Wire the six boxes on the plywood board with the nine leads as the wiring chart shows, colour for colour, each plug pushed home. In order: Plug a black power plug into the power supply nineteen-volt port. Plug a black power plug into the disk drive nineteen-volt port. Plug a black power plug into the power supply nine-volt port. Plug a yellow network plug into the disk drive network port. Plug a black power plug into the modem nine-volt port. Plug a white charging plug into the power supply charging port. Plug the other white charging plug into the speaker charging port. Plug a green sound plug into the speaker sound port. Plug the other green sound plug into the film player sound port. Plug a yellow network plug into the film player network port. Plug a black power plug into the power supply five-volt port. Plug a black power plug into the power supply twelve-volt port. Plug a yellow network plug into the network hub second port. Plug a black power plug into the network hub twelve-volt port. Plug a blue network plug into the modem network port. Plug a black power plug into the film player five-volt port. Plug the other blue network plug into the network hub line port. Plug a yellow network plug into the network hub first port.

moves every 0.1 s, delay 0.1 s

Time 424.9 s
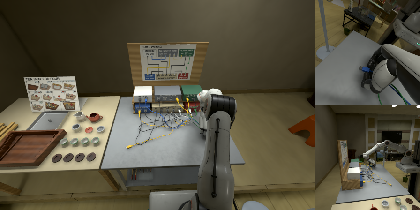C542 R597699389516599499498499400010t524544655i525590656m509561605r486557593l469556585e560583337 E498542

R500499499
Rt500501500
Rt500506500i501495500
Rt500505500
Rt500504500
Rt500502500i500495500
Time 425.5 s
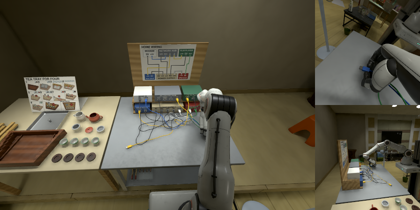C542 R597699389516599499498500400003t524549655i526586657m509561605r486557593l469556585e560583337 E498542

Rt500502500i500495500
Rt500498499i500500499
Rt500501498i500499498m500501498r500500499l501500499
Rt501504497i501497497m500499495r500500496l501501496
Rm500499495
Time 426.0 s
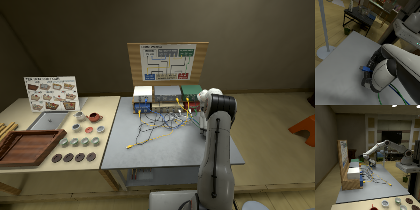C542 R597699389516599499498500400003t524548654i526584656m509562605r486557593l470556584e560583337 E498542

Ri500496499m500500495r500500496l501501496
Ri500496499m500500495r500500496l501501497
Rm500500496r500500496l501501497
Rt500504499m500500496r500501496l500500497
R500495499t500506498i501494498m500500496r500501496l500500497
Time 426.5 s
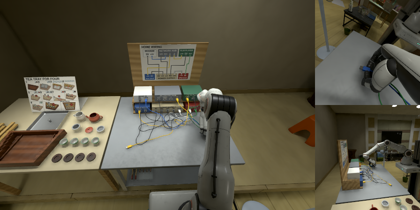C542 R597699389516599499498500400001t525550654i526583656m509561596r486557586l470558578e560583337 E498542

R500490499m500500496r499501496l500501497
R499482499500498500500t500506498i501493497m500501496r499501496l500501497
R498477499500495500500t501507498l500501497
R494471500501490499500m500502498r500502498l500501498
R488467500501486498500m500502498
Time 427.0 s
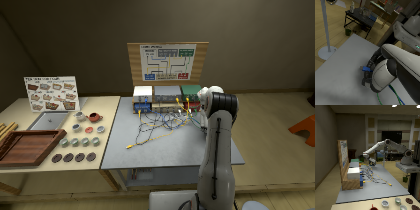C542 R596690389516599501504500400001t524550654i526582656m509562591r486558580l469559573e558575333 E498542

R478468501500484498500
R470472502500483498500r499502499
R463480503501482498500
R459487504501481498500
R458491504501482498500
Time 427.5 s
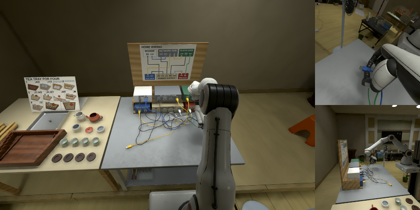C542 R584677390517598508532502405001t524550654i526582656m509564589r486561579l469560572e548563326 E498542

R458493504501482499500
R458493503501482499500
R458493503501482499500
R457493503502482500500
R458493503502482500500
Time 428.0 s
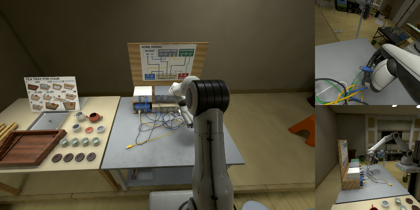C542 R561673393516597516562502422001t525550654i526582656m509564589r485561579l469560572e535556319 E498542

R459493503502482500500
R459493504502482500500
R460493506502482500500
R460494507502482501500
R462494511502482501500
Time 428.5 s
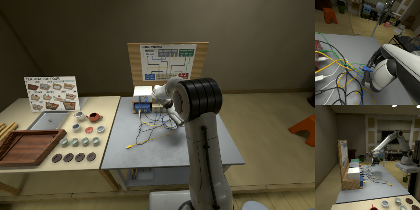C542 R538670396510597524585504448001t525551654i526582656m509564589r485561579l469560572e525551311 E498542

R464494516502481501500
R468495524502481501500
R474496530502481501500
R482496534503482501500
R489497534503483502500
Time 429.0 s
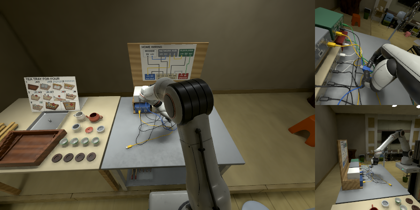C542 R519668409500596529598505483001t525551654i525583656m509564589r485561579l469560572e519552310 E498542

R495498529502488502500
R499498524502494501500
R501498514502498500500
R502499505501499500500
R502498501
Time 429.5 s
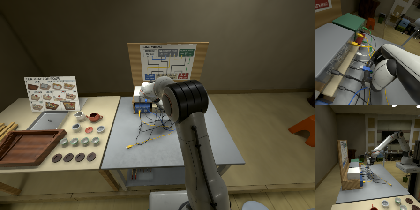C542 R515667421494595530600507498001t525551654i525583656m509564589r485561579l469560572e519555314 E498542

hold
hold
R501499499501500500500
hold
hold
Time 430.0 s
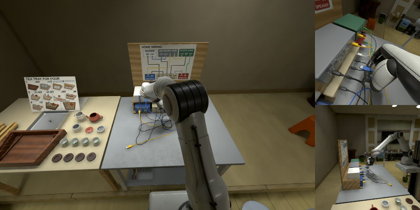C542 R516667422494595531600507499001t525551654i525583656m509564589r485561579l469560572e519554314 E498542

hold
R501499500
R501499506
R501498514499499500500
R500497522
R500497526499499500500
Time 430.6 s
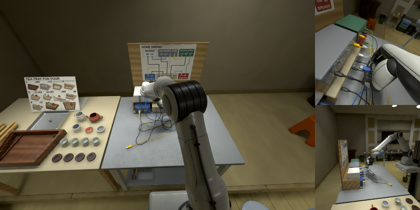C542 R516667425494595531600507499001t525551654i525583656m509564589r485561579l469560572e519556316 E498542

R500498524500498500500
R500498522
R500497518500499500500
R500497513
R501498509
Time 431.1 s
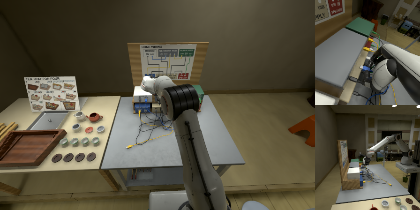C542 R515666437493596529600507501001t525551654i525583656m509564589r485561579l469560572e518564324 E498542

R501499505
R500499504
R500499503501500500500
hold
hold
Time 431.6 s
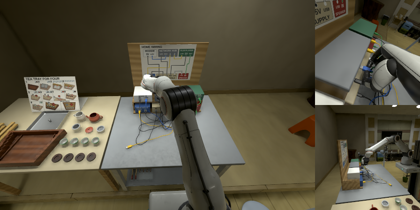C542 R515666441493596529600507501001t525551654i525583656m509564589r485561579l469560572e518567326 E498542

hold
hold
hold
R501498500
hold
hold
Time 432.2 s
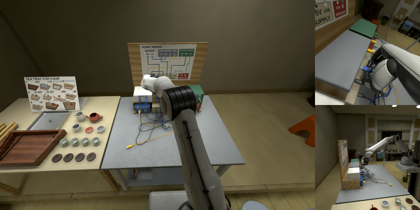C542 R515666441493595529600507501001t525551654i525583656m509564589r485561579l469560572e518567326 E498542

hold
R501499499500500498500t501509496i502490496
R500499500500500495500
R500500501500500494500
R500500501
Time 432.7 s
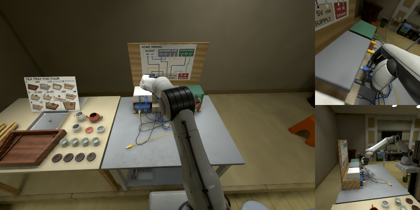C542 R515666442498596529600501501001t524551654i526583657m509564589r485561579l469560572e516568327 E498542

R500500502
R500500503
R500500504
R500500505
R500500505
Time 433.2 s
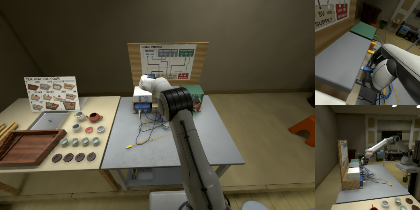C542 R515666443499596529600501502000t522552654i526583657m509564589r485561579l469560572e516569328 E498542

R500501504
R500501504
Rt506508497i502489495
hold
hold
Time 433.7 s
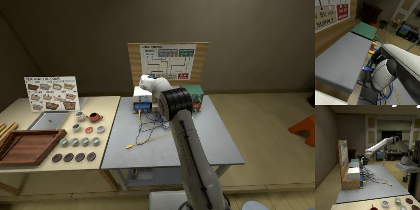C542 R515666444499596529600501502000t522552653i526583657m509564589r485561579l469560572e516570328 E498542

hold
R500500502t505507497i502490495
Rt502503499i500495498
R501500501t499500500i499500500
R501500500t500499500i500501500
R501500494500500501500t500498500i500501500
